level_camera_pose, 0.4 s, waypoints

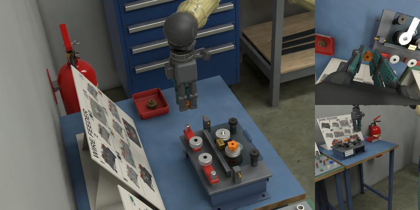R -9 833 1090, -1 100 0, 21 0 -98, 23. Camera 1009, -7 61 79, 99 11 0
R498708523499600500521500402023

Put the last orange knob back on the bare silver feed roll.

R517709504500600500583500444001
